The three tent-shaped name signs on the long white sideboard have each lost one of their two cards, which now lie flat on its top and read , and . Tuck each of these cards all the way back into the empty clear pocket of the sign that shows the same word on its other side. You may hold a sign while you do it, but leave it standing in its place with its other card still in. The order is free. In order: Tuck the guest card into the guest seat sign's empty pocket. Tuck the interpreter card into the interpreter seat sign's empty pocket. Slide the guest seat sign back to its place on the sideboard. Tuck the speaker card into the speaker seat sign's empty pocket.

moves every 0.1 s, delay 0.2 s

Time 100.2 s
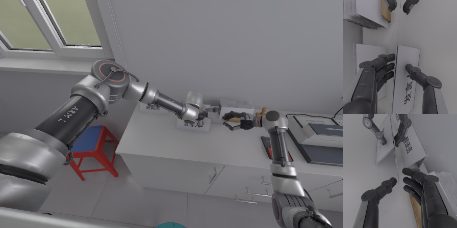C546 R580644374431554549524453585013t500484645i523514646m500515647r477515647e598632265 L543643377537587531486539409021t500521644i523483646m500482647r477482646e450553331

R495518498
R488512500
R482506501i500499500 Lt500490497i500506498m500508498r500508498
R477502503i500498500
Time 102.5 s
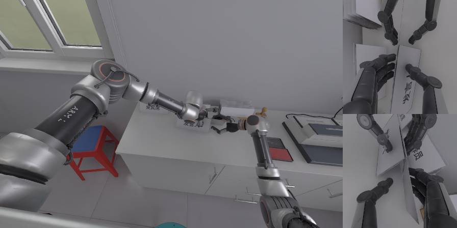C546 R563652376431554549524454585031t500475645i523522646m500524646r477524646e589636264 L543643377537587531485539409021t500521644i523484646m500483647r477482647e450553331

R502498501
R503499500
R506499500
R515499498e504498499 Li500504498r500509496
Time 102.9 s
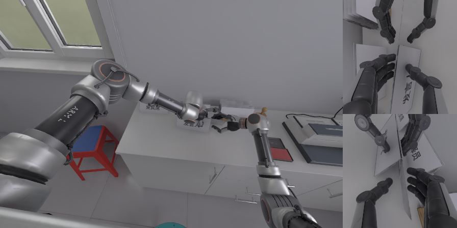C546 R564650377431554549524454585032t500475645i523524646m500524646r477524646e590635265 L543643377537587531485539409021t500521644i523484646m500483647r477482647e450553331

R524498496
R529498495
R532498494
R531499494
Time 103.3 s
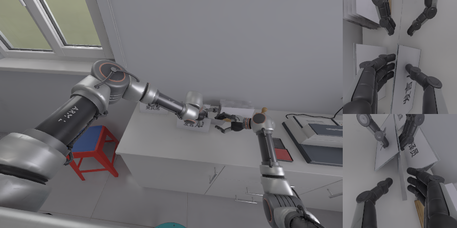C546 R570650376431554549524453585032t500475645i523524646m500524646r477524646e592634265 L543644377537587531485539409021t500521644i523483646m500483647r477482646e450554331

R531498495
R526498496
R520499497
R511500498
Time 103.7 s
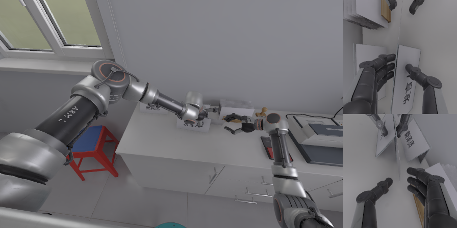C546 R584649373431554549524453585032t500475645i523524646m500524646r477524646e600632264 L543644377537587531485539409021t500521644i523483646m500483647r477482646e450554331

hold
R500500500
hold
hold
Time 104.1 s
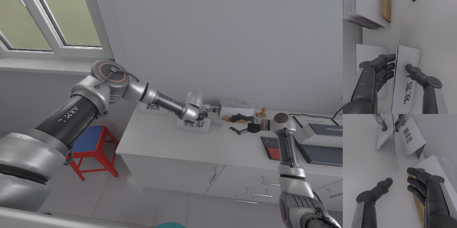C546 R589649372431554549524453585032t500475645i523524646m500524646r477524646e603631264 L543644377537587531485539409021t500521644i523483646m500483647r477482646e450554331

R500502499t500503500i500498500m500498500r500498500
R499503498500501500500t500505500i500495500m500492500r500496500
R498504497500502500500t500505500m500496500r500496500
R498505496500502500500t500505500i500495500m500496500r500496500
R498505496500502500500t500505500i500495500m500496500r500496500
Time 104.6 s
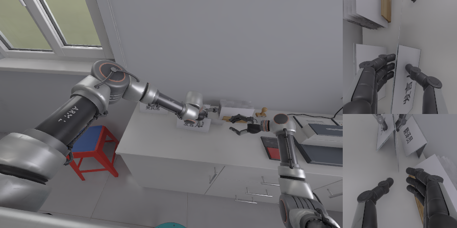C546 R589649372432554549525454585025t500477645i523521646m500520646r477521646e602631263 L543644377537587531485539409021t500521644i523483646m500483647r477482646e450554331

R498505496500502500500i500496500r500496500
R498505496500502500500t500502499i500499500m500499500r500499500
R498504497500502500500t500506498i500497499m500498499r500497499
R496503498500502500500t500501500i500499500m500500501r500500501
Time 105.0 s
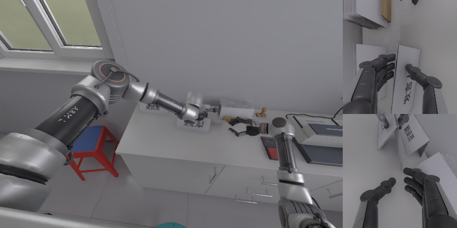C546 R588652370433554551527454584016t500482645i523516646m500516646r477517646e601633260 L543644377537587531485539409021t500521644i523483646m500483647r477482646e450554331

R494503499t500505499i500498500m500498500r500498500
R492501501t500508497i500496499m500496499r500496499
R491500502t500498501i500500501m500499500r500499500
R490500503
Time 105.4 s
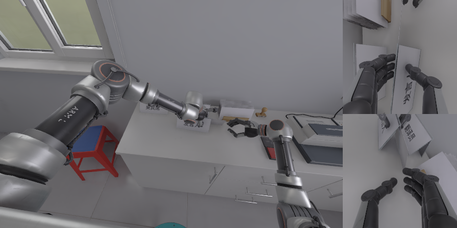C546 R586653369435554553529453584011t500486644i523514646m500515646r477516646e600635257 L543644377537587531485539409021t500521644i523483646m500483647r477482646e450554331

R489501503i500502501
R487501503i500501500 Li500504499m500508497
R484500503
R481500504
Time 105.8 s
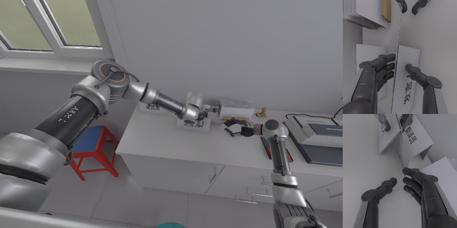C546 R581653370435554553529454584012t500484645i523515647m500514646r477515646e597636258 L543644377537587531485539409021t500521644i523483646m500483647r477482646e450554331

R480500504
R479500504e486504503
R480501504
R481501504
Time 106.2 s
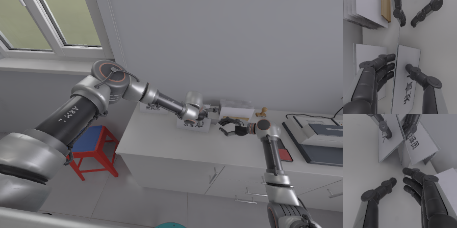C546 R573653372435554553529453584013t500484645i523515647m500514646r477515647e594637259 L543644377537587531485539409021t500521644i523483646m500483647r477482646e450554331

R482500504
R485500503
R490500502
R493500502
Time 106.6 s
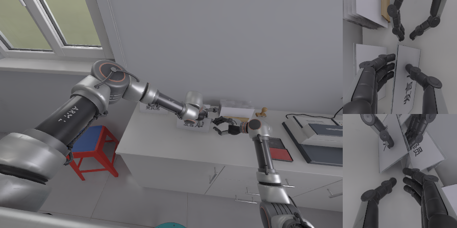C546 R565653373435554553529454584013t500484645i523515647m500514646r477515647e588638260 L543643377537587531485539409021t500521644i523483646m500483647r477482646e450554331

R495500501
hold
hold
R499501501
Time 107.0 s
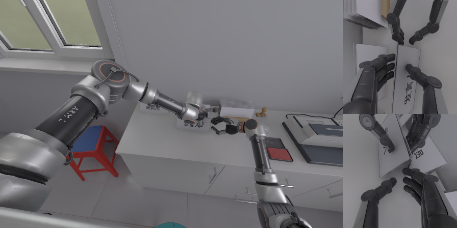C546 R562653374435554553529454584013t500484645i523514646m500514646r477515647e587638260 L543643377537587531486539409021t500521644i523483646m500483647r477482646e450554331

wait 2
Ri500502500
hold
R500500501
R501499501i500502501
R502499501
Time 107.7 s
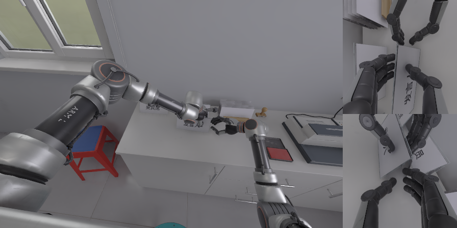C546 R562653374435554553529453584013t500484645i523514646m500514646r477515647e586639260 L543643377537587531486539409021t500521644i523483646m500483647r477482646e450554331

hold
R500500501i500502501
R499500502
R498500502
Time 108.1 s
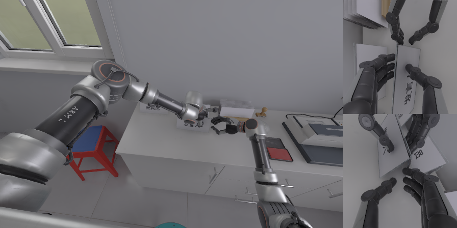C546 R563653374435554553529453584013t500484645i523514646m500514646r477515647e587638260 L543643377537587531486539409021t500521644i523483646m500483647r477483646e450554331

R497500501
Ri500503502
Ri500504502
hold
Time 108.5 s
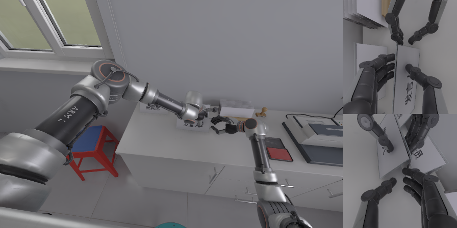C546 R562653374435554553529453584013t500484645i523514646m500514646r477515647e586638261 L543643377537587531486539409021t500521644i523483646m500483647r477483646e450554331

hold
R501501500
R503501500i500504501
R505500501
R505499501
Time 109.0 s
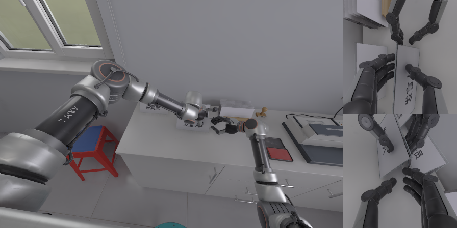C546 R563653374434554553529453584013t500484645i523515647m500514646r477515647e587638261 L543643377537587531486539409021t500521644i523482646m500483647r477483646e450554331

R503499502
R500499503i500499500
R498500503
R497500501i500498499
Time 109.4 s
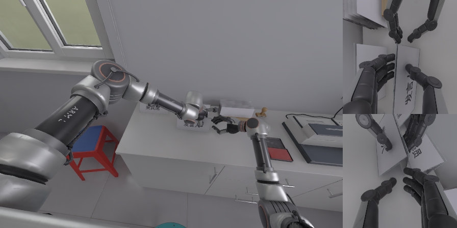C546 R564652375435554553529453584013t500484645i523517647m500514646r477515647e587638261 L543643377537587531486539409021t500521644i523483646m500483647r477483646e450554331

R496500501
R496500501 Lm500509497r500507498
hold
Ri500499500
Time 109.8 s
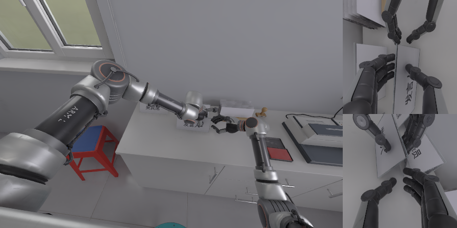C546 R563652376435554553529454584013t500484645i523516647m500514646r477515647e587638262 L543643377537587531486539409021t500521644i523483646m500483647r477483646e450554331

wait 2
R502498499t500494500i500504500m500506500r500506500
R507494498t500489500i500512500m500512500r500511500
R513488497t500484500i500518500m500516500r500516500
R515480497t500486500i500514500m500514500r500513500
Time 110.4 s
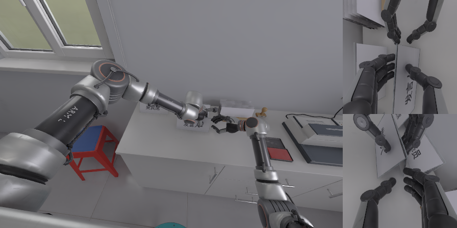C546 R564651375435554553529454584019t500481645i523517646m500517647r477518647e587638262 L543643377537587531486539409021t500521644i523483646m500483647r477483646e450553331

R514471497
R512465498i500502500m500504500
R510462499e508493509 L500501501500499500500
R509463499 L501501501501496500500
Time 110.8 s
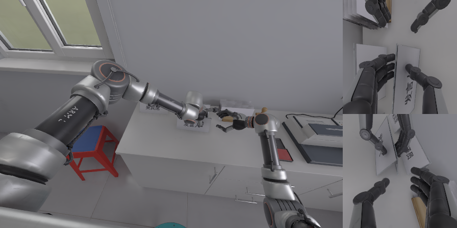C546 R570641374435554553529453584048t500467645i523533647m500532647r477532647e592636262 L543643377537587531486539409021t500521644i523483646m500483647r477483646e450554331

R507469499 L501501502501492500500
R505478499 L501501503500490500500
R502488500 L501501504500490500500
R501497500 L501501504501492500500
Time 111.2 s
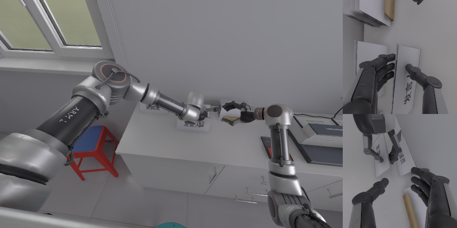C546 R573626373435554553529453583050t500465645i523533647m500533647r477533647e595632266 L544643378535587534493539408021t500521644i523483646m500483647r477482646e451554331

L500501503501495500500e504499500
L500501501
hold
hold
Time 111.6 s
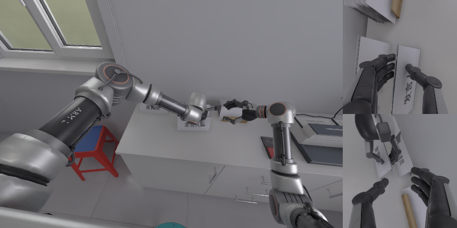C546 R574624373435554553529453584050t500465645i523533647m500533647r477533647e596632267 L544643379531587537502539408021t500521644i523483646m500483647r477482646e453555331

R499499498 Lt500493498i500503499m500507497r500506498
R499498494 Lt500498499i500501499m500502499r500502499
R499495485 Lt500501500i500499500m500499500r500499500
R497492477 L500498500t500501500i500499500m500499500r500499500
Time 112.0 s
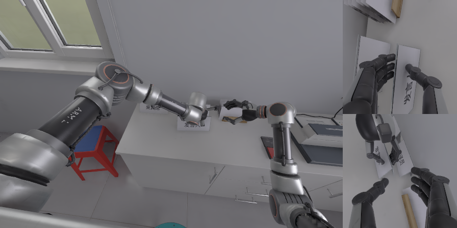C546 R573624372435554553529453584050t500465645i523533647m500533647r477533647e596632267 L544643379531587537502539408021t500521644i523483646m500483647r477482646e453554331

R496489470 L500493500t500502500i500498500m500498500r500498500
R496487465e500509478 L501487501t500503500i500497500m500498500r500498500
R496487463 L500479500t500506500i500493500m500493500r500494500
R495487465 L499473499t500511500i500488500m500487499r500489500
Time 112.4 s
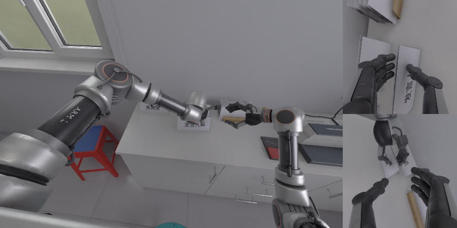C546 R572620361435554553529453583050t500465645i523533647m500533647r477533647e597635260 L544641379531587538502539408025t500523644i523481646m500481647r477480646e452554331

R496490471 L499467499t500516500i500484500m500483499r500484500e496475499
R498493479 L499463498t500512500
R499496489 L498459497i500492500m500493500
L497457495
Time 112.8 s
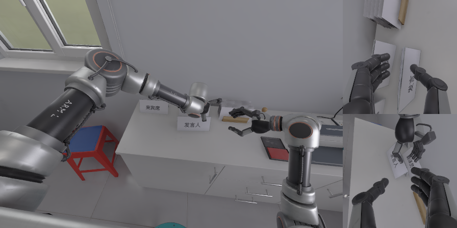C546 R571615348435554554529453583050t500465645i523533647m500533647r477533647e598638251 L543629378532587538502539408051t500535645i523467646m500467646r477467647e451546331

L496459490e492469495
L497463482
L498469473
L498475465
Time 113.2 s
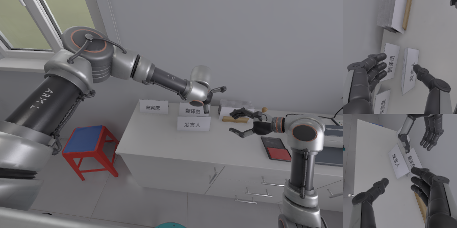C546 R570615346435554553529453584050t500465645i523533647m500533647r477533647e598638250 L542611375532587538502540408059t500539644i523462646m500462647r477463646e447533329

L497480462e494477493
L497483463
L498486469
L499490477
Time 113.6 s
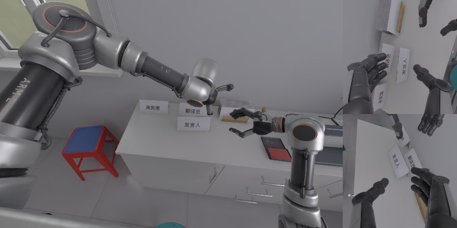C546 R570615346435554553529454584050t500465645i523533647m500533647r477533647e598638250 L541600360532587538502540408060t500540644i523462646m500462647r477463646e442523326

L500495487
hold
hold
hold
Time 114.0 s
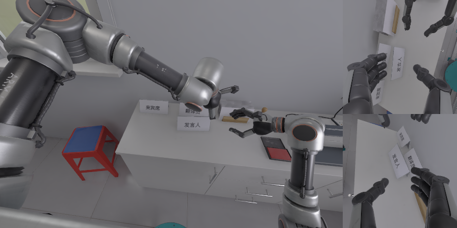C546 R570615346435554553529454584050t500465645i523533647m500533647r477533647e598638250 L541596351532587538502539408060t500540644i523462646m500462647r477463646e441518325

hold
hold
hold
hold
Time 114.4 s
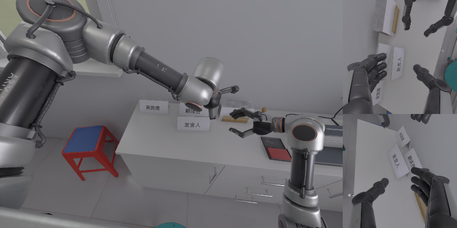C546 R570615346435554553529454584050t500465645i523533647m500533647r477533647e598638250 L541596351531587538502539408060t500540644i523462646m500462647r477463646e441518325

hold
hold
hold
hold
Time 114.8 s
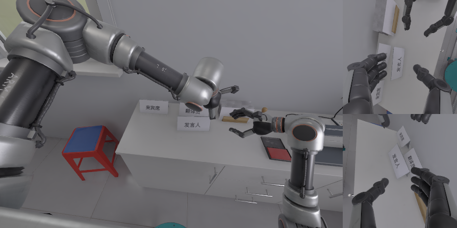C546 R570615346435554553529454584050t500465645i523533647m500533647r477533647e598638250 L541596351531587538502539408060t500540644i523462646m500462647r477463646e441518325

done
